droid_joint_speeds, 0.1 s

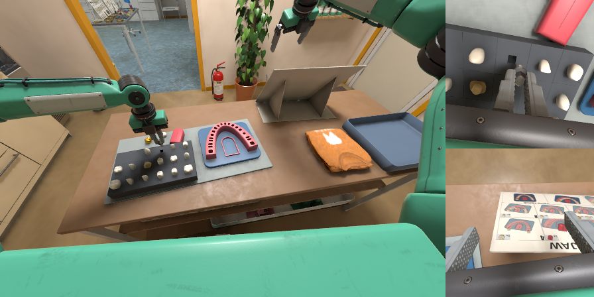R joints 116 31 -108 59 -82 76 11, 820 -306 342, 42 -4 -90, 23 -96 15, 110. L joints 107 48 -111 113 97 -77 73, 535 221 113, 1 -1 -100, 18 -98 1, 13. Torso joints 525. Base. Camera 131 -4 550, 62 -4 -78, -6 -100 0

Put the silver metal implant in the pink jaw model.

[0.00, 0.00, 0.00, 0.00, 0.00, 0.00, 0.00, 0.00, -0.11, -0.52, 0.15, -0.23, 0.06, 0.01, 0.29, 1.00, 0.001, 0.000, 0.000, 0.00]
